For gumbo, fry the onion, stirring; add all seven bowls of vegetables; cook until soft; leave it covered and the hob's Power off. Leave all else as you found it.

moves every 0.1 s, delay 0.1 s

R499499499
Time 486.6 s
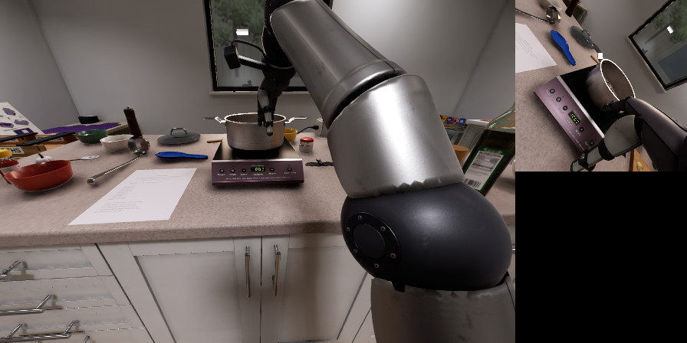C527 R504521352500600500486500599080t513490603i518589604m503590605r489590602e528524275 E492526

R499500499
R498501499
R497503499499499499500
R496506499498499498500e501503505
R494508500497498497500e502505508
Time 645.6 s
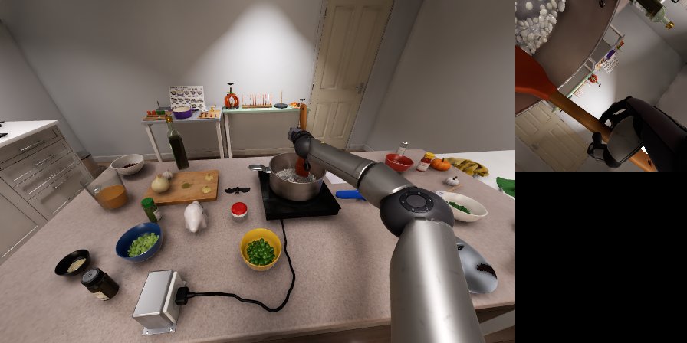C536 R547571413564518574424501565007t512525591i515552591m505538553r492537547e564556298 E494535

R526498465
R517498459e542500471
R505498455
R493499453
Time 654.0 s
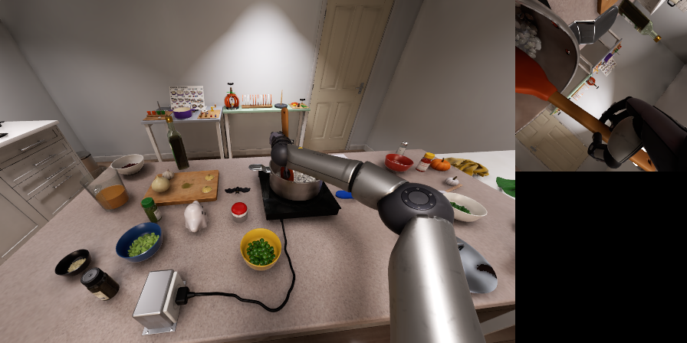C536 R528572405565518574425501566007t511525591i515552591m505538553r492537547e562554298 E494535

R540498525
R544498514
R544498501
R542498491t506523486
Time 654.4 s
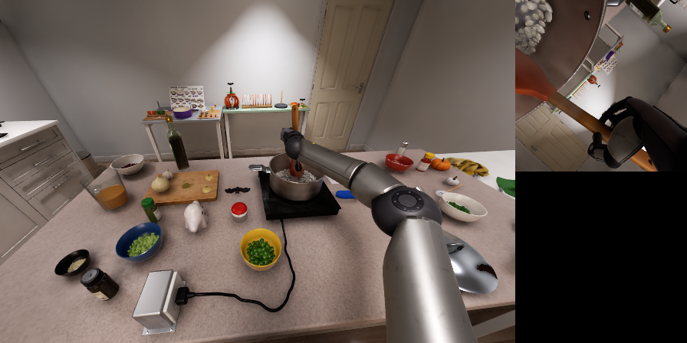C536 R540572413564518574424501565007t511525591i515552591m505538553r492537547e562557299 E494535

R534498480
R527498473
R517499467
R508499463
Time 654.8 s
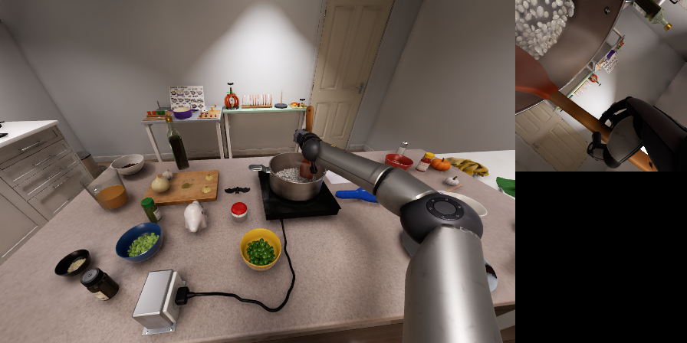C536 R550571409564518575424501565007t512525591i515552591m505538553r492537547e571557294 E494535

R499499462
R491498463
R483498466e516501487
R478499471e509500492
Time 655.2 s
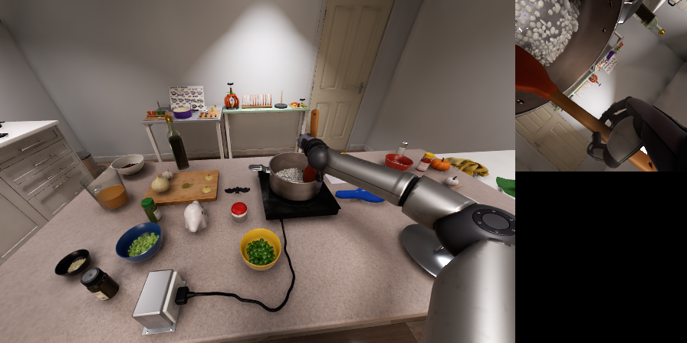C536 R551571397564518575424501565007t512525591i515552591m505538553r492537547e580556288 E494535

R474499478
R472499484
R471499492
R472499498
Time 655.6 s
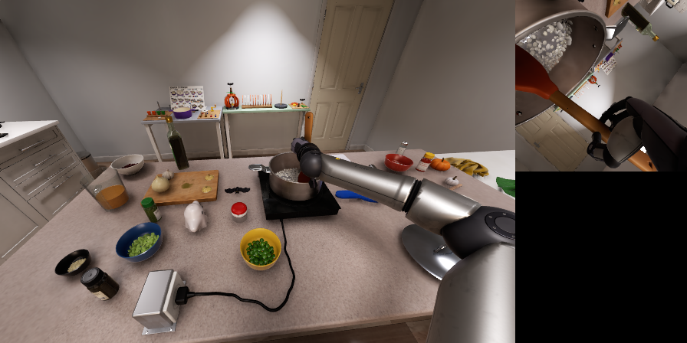C536 R544571391564518574424501565007t512525591i515552591m505538553r492537547e582555286 E494535

R476499504
R480499509
R485499512
R488499515t506523485
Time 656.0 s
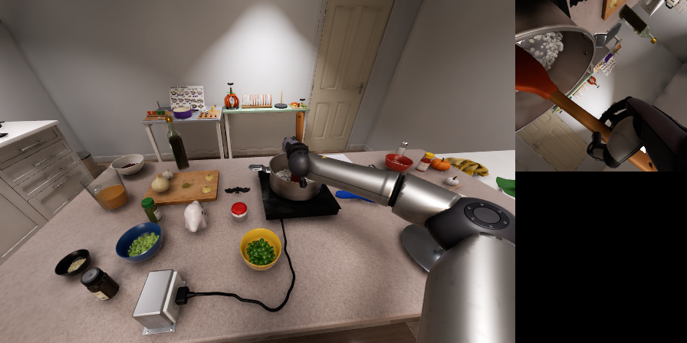C536 R537571392564518574424501565007t512525591i515552591m505538553r492537547e577554290 E494535

R493499516
R497499517
R502499517
R505499516
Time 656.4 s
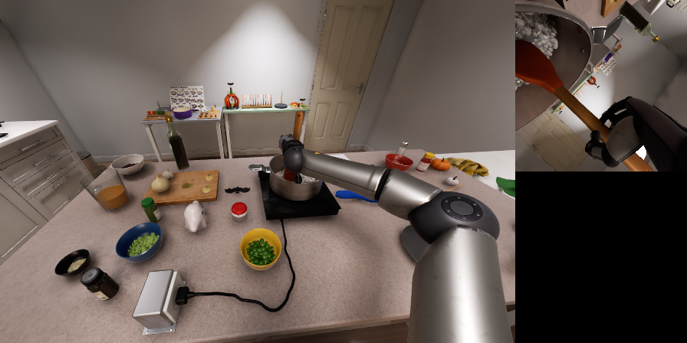C536 R535571396565518574424501565007t515525591i515552591m505538553r492537547e573554293 E494535

R508499514
R510499512
R511498509
R513498506
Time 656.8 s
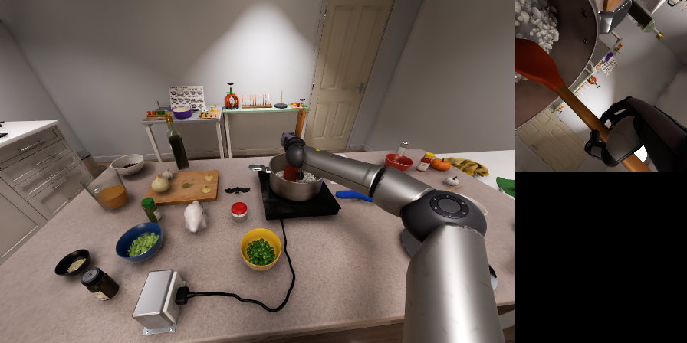C536 R538572402564518574424501565007t516525590i515552591m505538553r492537547e571554294 E494535

R513498503
R514498501
R514498498
R514498494
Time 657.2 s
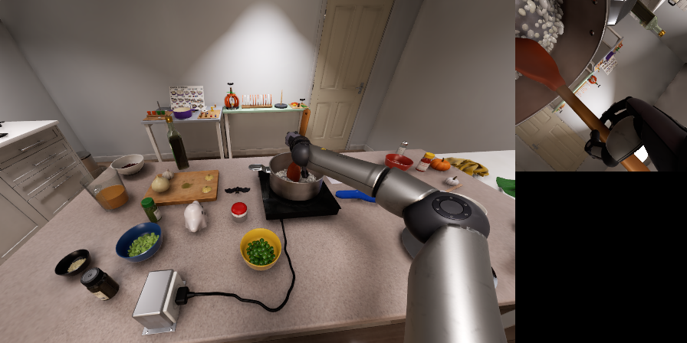C536 R542571404564518574424501565007t516525590i515552591m505538553r492537547e572555294 E494535

R513499490e515504492
R510499487
R508499484
R504498482
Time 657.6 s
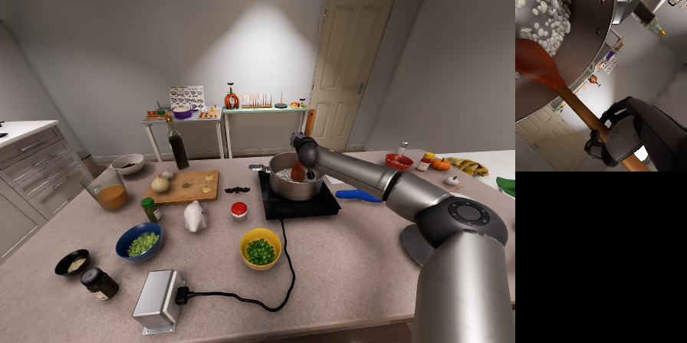C536 R546571401564518574424501565007t516525590i515552591m505538553r492537547e576556292 E494535

R499498479
R495498477
R490499476
R486499477
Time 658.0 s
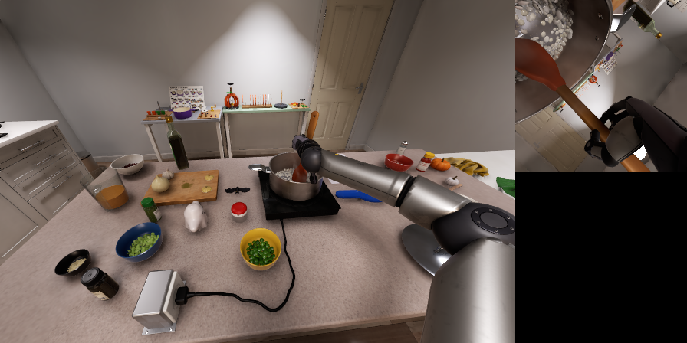C536 R546571395564518574424501565007t516525590i515552591m505538553r492537547e580555288 E494535

R480499480
R475499483t501523486
R471499489
R469499495
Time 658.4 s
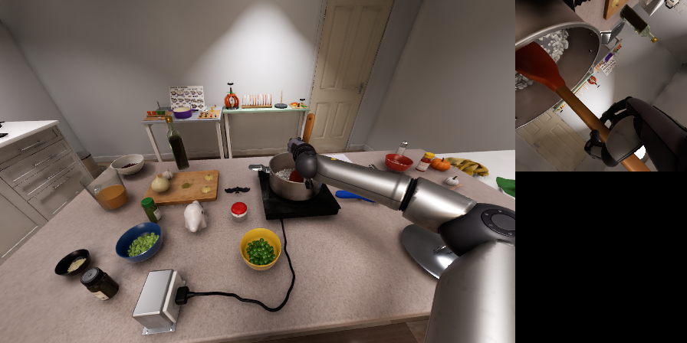C536 R541571389564518574424501565007t516525590i515552591m505538553r492537547e581554287 E494535

R469499503
R470499510
R474499518
R479499523e474503518
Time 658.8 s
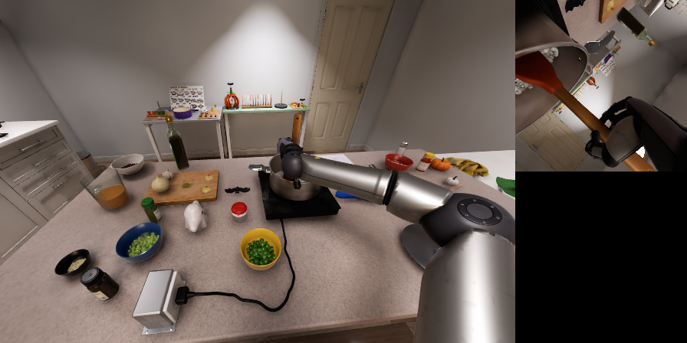C536 R532571390565518574424501565007t515525591i515552591m505538553r492537547e575553291 E494535

R486499520
hold
R496499504
hold
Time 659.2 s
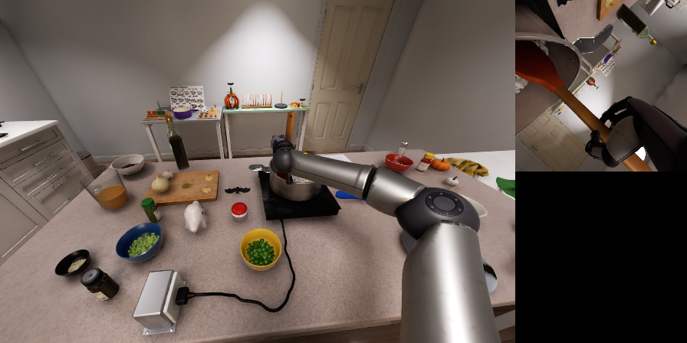C536 R528572396565518574424501565007t515525590i515552591m505538553r492537547e569554295 E494535

hold
hold
hold
hold
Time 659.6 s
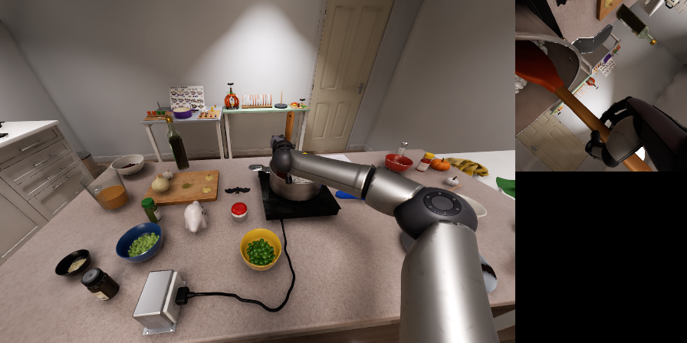C536 R527572396564518574424501565007t515525590i515552591m505538553r492537547e568554295 E494535

hold
hold
R500499512
R502499525
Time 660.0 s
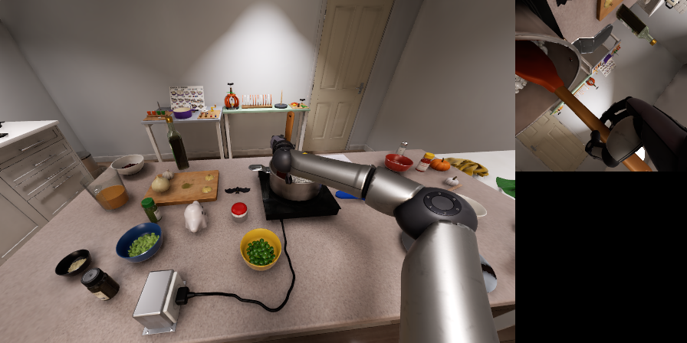C536 R527572396564518574424501565007t515525590i515552591m505538553r492537547e568554295 E494535

R508499535
R515499539
R525498536
R534498531
